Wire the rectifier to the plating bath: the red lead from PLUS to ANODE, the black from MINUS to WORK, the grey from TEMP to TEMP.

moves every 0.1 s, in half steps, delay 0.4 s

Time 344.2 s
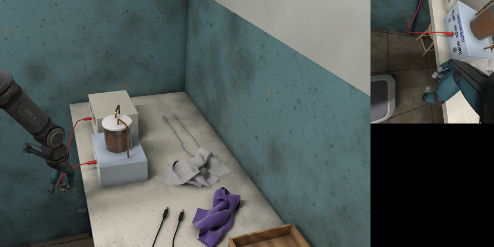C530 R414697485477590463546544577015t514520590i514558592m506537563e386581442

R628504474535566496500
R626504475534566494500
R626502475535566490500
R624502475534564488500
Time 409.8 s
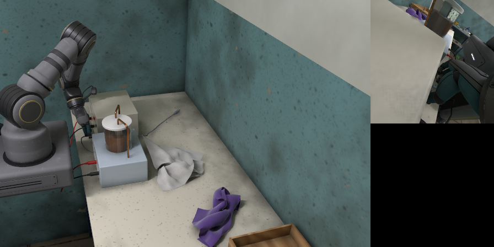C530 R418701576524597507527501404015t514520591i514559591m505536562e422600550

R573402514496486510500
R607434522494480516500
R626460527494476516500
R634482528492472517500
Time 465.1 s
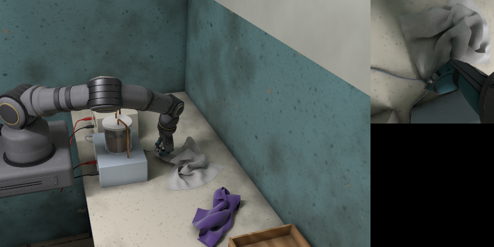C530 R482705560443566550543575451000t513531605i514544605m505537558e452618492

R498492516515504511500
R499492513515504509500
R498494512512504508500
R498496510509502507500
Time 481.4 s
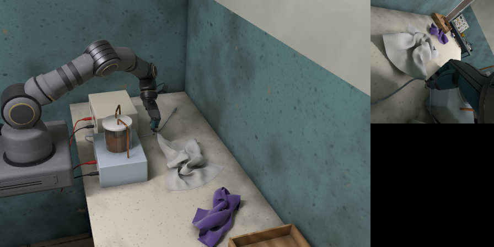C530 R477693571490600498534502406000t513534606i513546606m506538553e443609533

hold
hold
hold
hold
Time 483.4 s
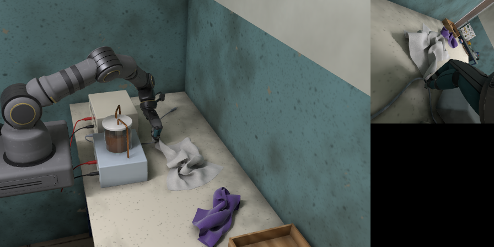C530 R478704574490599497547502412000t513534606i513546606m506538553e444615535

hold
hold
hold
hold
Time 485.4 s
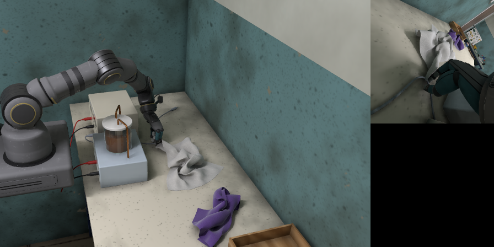C530 R478708577489599499554505416002t513528604i514549605m505537562e444617536

R499476498
R501480497503506501500
hold
hold
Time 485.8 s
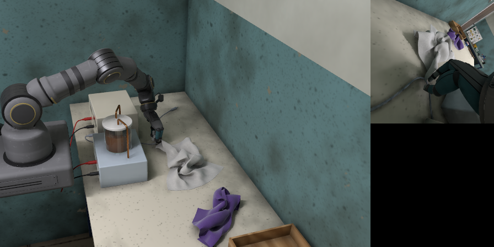C530 R478706577488599500553506415003t513528604i513551605m505537563e444616535

hold
hold
R502498499500506500500i500498500
R502498499500514500500t500505499i501493498m500500499
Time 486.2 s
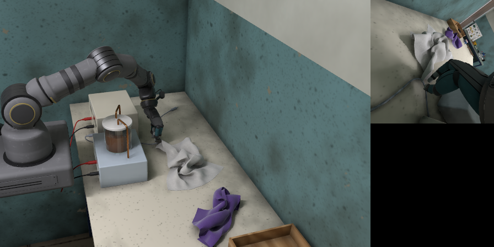C530 R478703577488599502550508414002t513529604i513550605m505537563e444614534

R504498500497526499500t500501500i500499500m501500500
R504498500496538500500t500505499i501495499m500500499
R507496501496546500500t500499501i500503501m500500501
R507496501496550500500
R509496501496550500500
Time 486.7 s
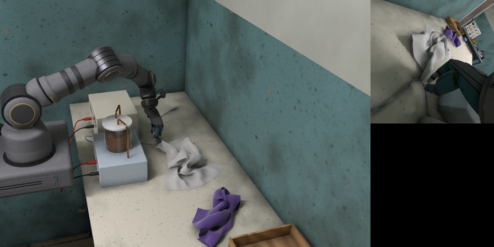C530 R478702577488599502547508412000t513530604i513548605m505537562e444614534

R509496501496552500500
R507496501496552500500
R507498501494550501500m500500499
R506498499494546501500
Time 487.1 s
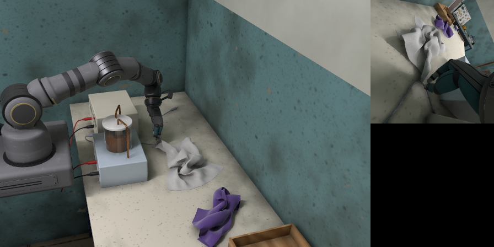C530 R479702577489599503523505403000t513531605i514548605m505536563e444619537

R506500499496540500500
R504502498498532501500
R502506499498522501500
R501510497498514501500
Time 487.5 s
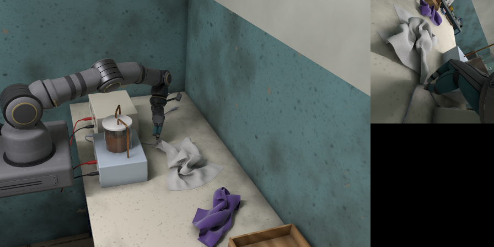C530 R481702578490599503495502400000t513530605i514548606m505537563e443626541

R499514498
R496514495
R495514493
R495512493
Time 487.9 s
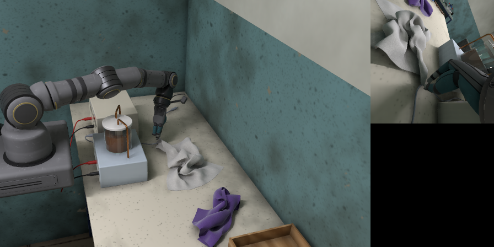C530 R481702578490599503478501403000t513530605i514548606m505537562e442633544

R495510493
hold
R497504497
hold
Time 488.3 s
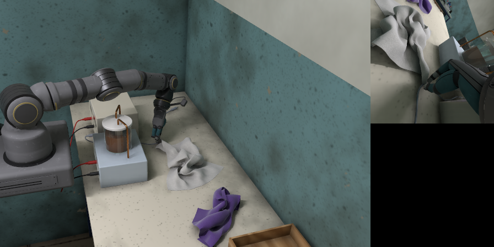C530 R481705577490599503476500403000t513530605i514548606m505537562e442635544

hold
hold
R500494500499500494500
R500488500497500488500
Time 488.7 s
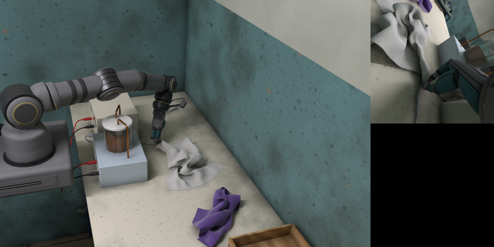C530 R480706577490599503476500403000t513530605i514548606m505537562e442634543

R499480503495500478500
R499476503493500473500
R501480506493500473500
R505488511494500476500
R505500513496500484500
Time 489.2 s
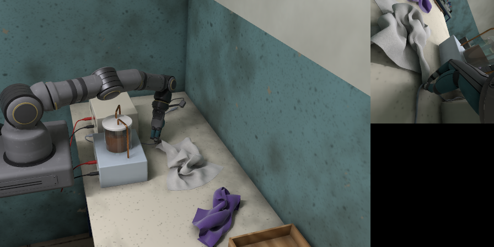C530 R480706577491600502476500403000t513530605i514548606m505537562e443633543

R507508510497498488500
R502516504
R498518496
R494514492
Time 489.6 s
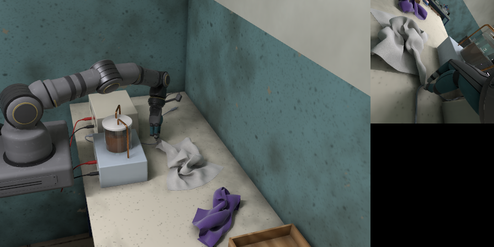C530 R480702578507600498476500403000t513530605i514548606m505537562e442628543

R493508488
R491504489
R491502489
R494502492
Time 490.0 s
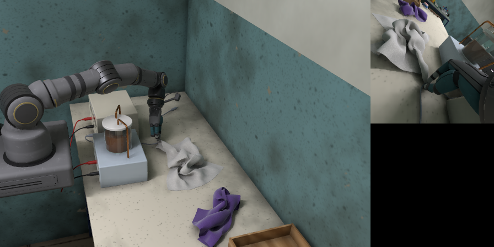C530 R481704579512599497476500403000t513530605i514548606m505537562e441629545

hold
R498500496
hold
hold
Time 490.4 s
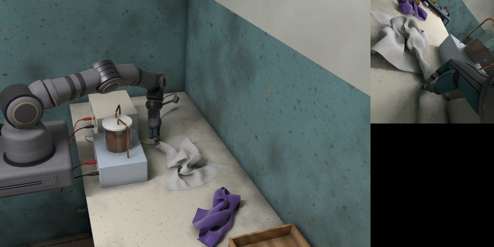C530 R480706578512599497477500403000t513530605i514548606m505537562e442628543

hold
R501498497501496502500
R501498497502490504500
R501500497501478508500
R502500495501468513500
R502502495502460514500
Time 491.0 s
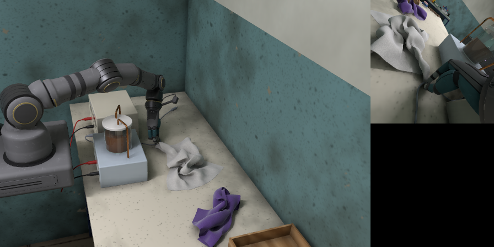C530 R479706577512599497477500403000t513530605i514548606m505537562e442627543

R501500493500456515500
R502502495499456513500
R501502493497456514500
R504504494497460512500
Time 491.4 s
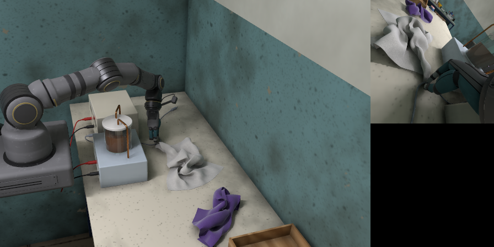C530 R479706577509600499486500401000t513530605i514548606m505537562e442626542

R504504494496466510500
R502504495497476508500
R502502495498484505500
Ri499500500
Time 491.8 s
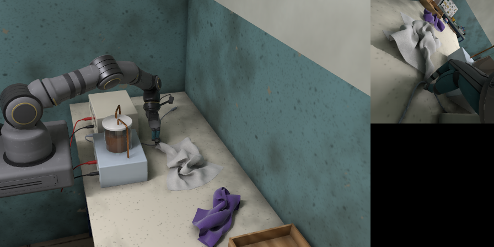C530 R479707576500600499513499401000t513530605i514548606m505537562e443623540

hold
R500500500500498500500
hold
hold
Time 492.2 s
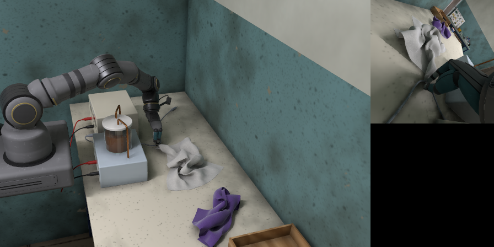C530 R480707575496600497526498404000t513530605i514548605m505537562e443622539

hold
R501498497500496500500
R503496497500490500500
R505498496499482498500
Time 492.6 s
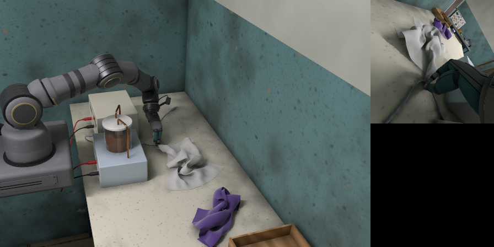C530 R480707575495600497527498404000t513530605i513548605m505537562e443622539

R505498496497478499500i500501500
R504502494497480497500
R502504495497484499500
R503508497
R502508499
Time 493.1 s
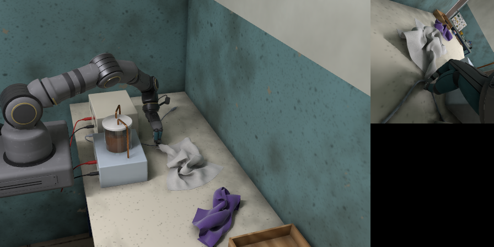C530 R480707575496600496532498405000t513530605i513548606m505537562e443621539

R502510499
R501510497
R501514497
hold
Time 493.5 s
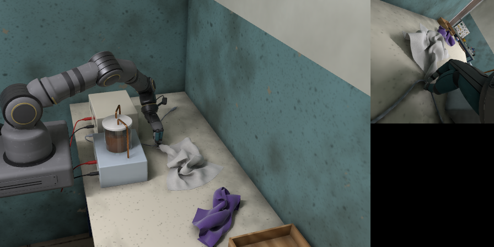C530 R480708575497600495541496409000t513530605i513548605m505537562e443620539

R499516498
hold
R499516498498500501500t501499500
hold
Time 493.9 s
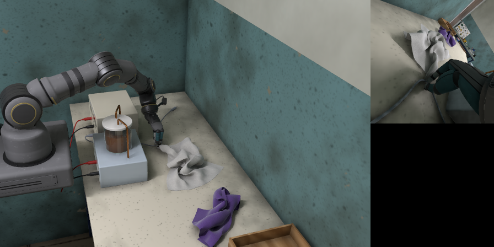C530 R480708575497600495541496409000t512531605i513548605m505537562e443620539

hold
hold
R502512495t500504500i500496500
hold
R503512492i501495500
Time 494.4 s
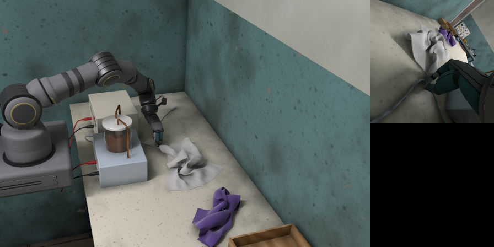C530 R480708575498600495541496409000t512531604i513549605m505537562e443620539

R503514492t501506500i501494499
R503516492t501507500i501494499
R503520492t501508499i501494498
R501522493t501510498
R501526493t502512496i501494498
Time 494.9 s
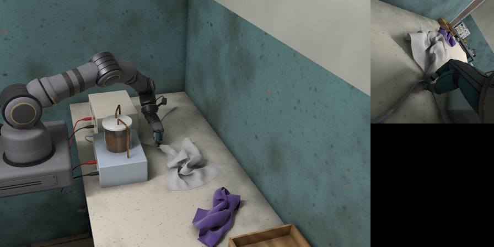C530 R481708575498600495541496409000t512531605i514546606m505537562e443620539

Rt503518494i502490496m500500498
Rt504523491i503485493m500500497
hold
Rm500500497
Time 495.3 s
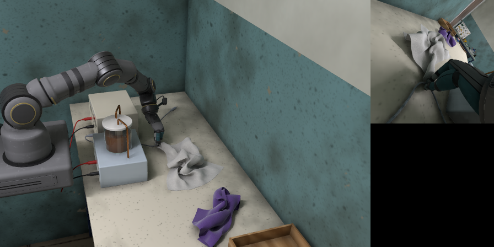C530 R481708574498600495541497409000t511531606i514541605m505537562e443620538

Rt504520492
Rm500500497
Rt505523490i503484492
R499518494t507534482i506474483m500500497
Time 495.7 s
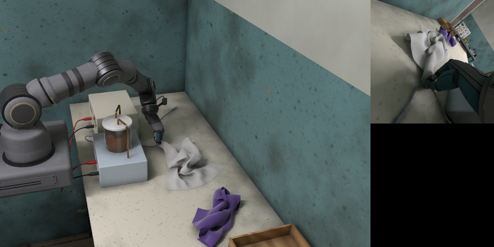C530 R481708575498600495541497409000t510535605i515539604m505537560e443620539

R499510494t508539476i507469477
R498504494t508530484i505477485m501500500
R498498496t506508495i501497497m500500504
R498490496501500502500t505490500i498514502
R500482496506500504500t505487501i497517502m499500505
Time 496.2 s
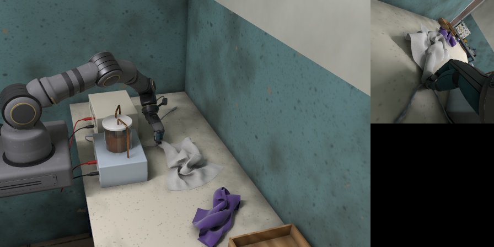C530 R481708574498600495541496409000t508537604i515538604m505537555e444620539

R501472497510500504500t506486501i497518502m500500505
R501466497513500505500t502493501i498508501m500500503
R501468497513500505500i500502500
R501474497510500504500i500499500
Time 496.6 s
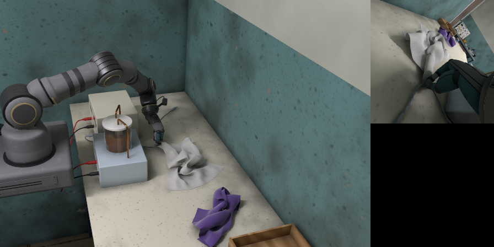C530 R481708574497600495541496409000t509534603i515543604m505537558e443620538

R501482497t500501500
R499490498503500503500i500499500
hold
hold
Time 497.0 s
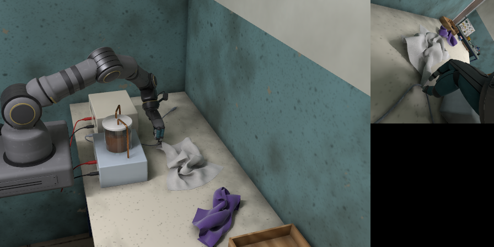C530 R481703574495600501541504409009t513524605i513555605m505537562e444615535

hold
R502496499500506500500
R504494500497512499500
R507488501495520498500
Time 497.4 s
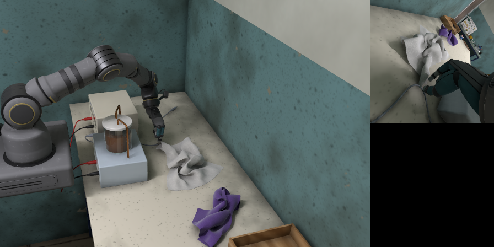C530 R481701574493600503541506409008t513525605i513554605m505537562e444613533

R507486501493524499500
R511488506495522498500
R515496509496516500500
R515508509
R509518507
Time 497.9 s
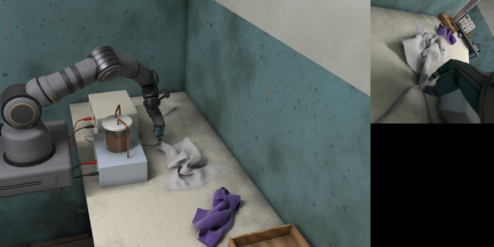C530 R481701574493600503538505408008t513525605i513554605m505537562e444614534

R503524503
R497526499
R492522497
R488520492
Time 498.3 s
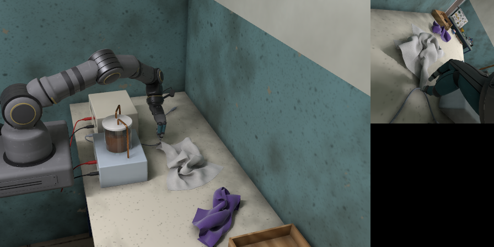C530 R483699575494600500527502404008t513525605i513554605m505537562e444618537

R490518491
R491516489499502498500
R492514492
R495512493497504499500
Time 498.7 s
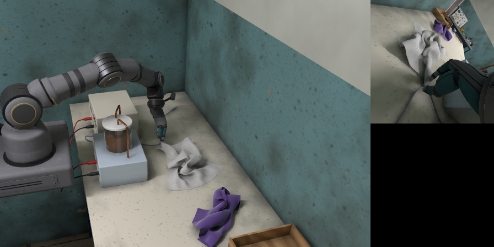C530 R483703576494600500527502404008t513525605i513554605m505537562e444620538

R496508495
hold
hold
hold
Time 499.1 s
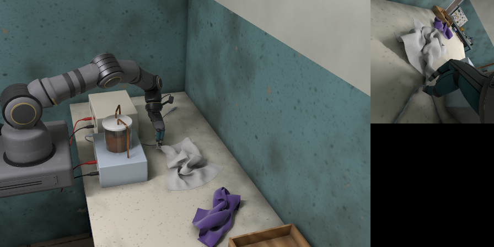C530 R482706574495600500526501403008t513525605i513554605m505537562e444621537

R501496497505498502500
R500494496511496506500
R499492494515486509500
R499492492514476512500
R498494494507468510500
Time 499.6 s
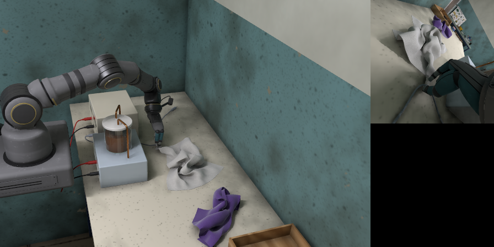C530 R481707574495600499525500403008t513525605i513554605m505537562e444621538

R498500496498466505500
R497504499488474498500
R498510501482484494500
R498510501482494493500
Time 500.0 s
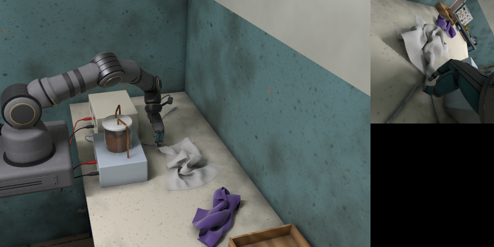C530 R481706573491599505530507405008t513525605i513554605m505537562e445618534

R499508503484498494500
R500504500
hold
hold
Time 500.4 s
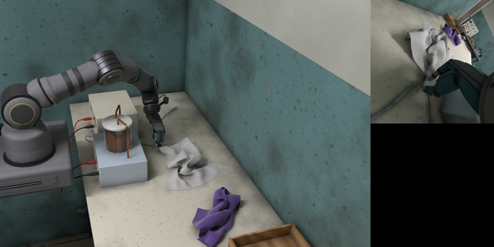C530 R480707573489599499545504411008t513525605i513554605m505537562e445617534

hold
R501496497503500501500
R501490497505500502500t500503500i500498500
R501490497505504502500t501511497i502489497m500500499
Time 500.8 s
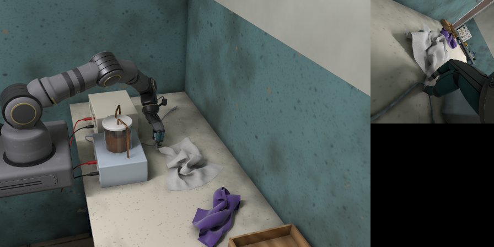C530 R480707573492599493546497411007t513525605i513553605m505537562e444619538

R500492500505506502500t502523491i504477491m500500497
R498496501503508501500t504533482i506469481
R496498502500508500500t504529483i506474482m500500497
R496500502m500500497
R497502503497504499500
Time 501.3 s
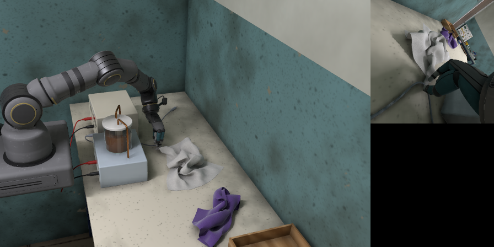C530 R480707573491599494545499411003t513528604i513550605m505537562e444618537

R499504503497502497500t504488506i497514507m500500504
R500506500495500498500t505498503i498508506m500500503
Rt504486506i497516508m500500504
Rt504487505
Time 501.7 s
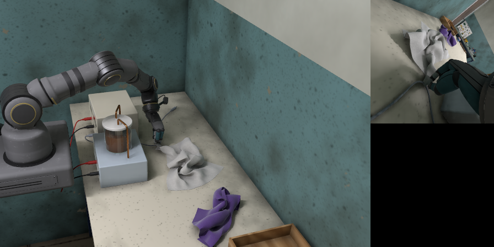C530 R480706574491599495542499409000t508544598i516534598m505537558e444619537

R501500497500500500500t505487505
Rt503488505
Rt505491503
hold
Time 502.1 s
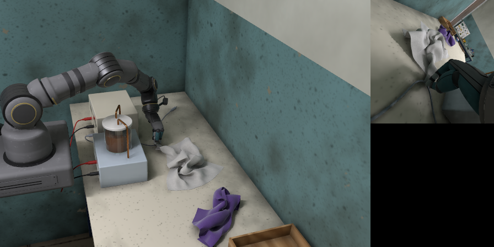C530 R480707574492599493541497409000t508544599i516535600m505537561e444620538

Rt505496502
hold
hold
R500490500503500501500t501500500
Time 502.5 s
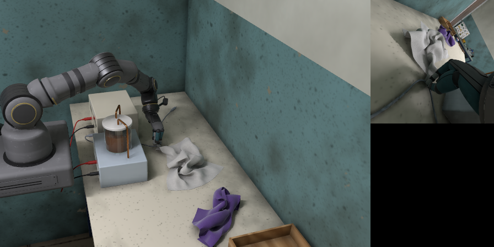C530 R480707574492599493541497409000t507535603i514543604m505537562e444620538

R500478500508500503500t501499500i500502501
R501460502514500507500t500493500i499507501
R502446504518500507500t500488500i499512500
R504434509522498510500t500484500i499516500
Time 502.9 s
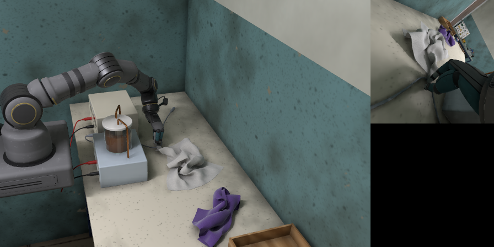C530 R480707574492599493541497409000t512531605i514547605m505537562e444620538

R505424517524494510500t500487500
R509414527524492511500
R511408537524488511500
R512410538523488512500
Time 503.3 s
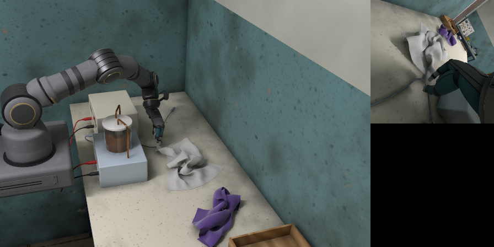C530 R480701575489599500541505409010t513523605i513555606m505537562e444616535

R511416537520488511500
R507434527515492509500
R506452519511494506500
R503472512
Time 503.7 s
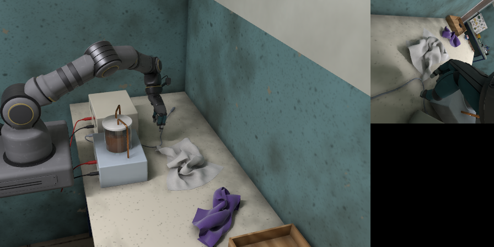C530 R481690579484598511544517412025t512513605i513565606m505537562e444608530

R502486506503498503500
hold
hold
hold
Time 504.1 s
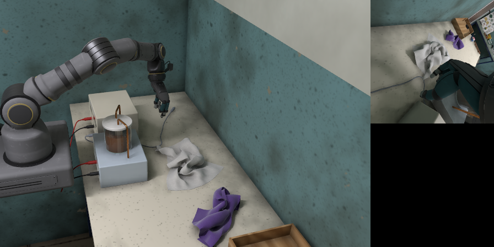C530 R482677585477595520548528417026t512513605i513565606m505537562e443605528

Ri500501500
Rt500496500i500505500
Rt500489501i500513501
Rt500481499i500519499
Rt500481498i500518497
hold
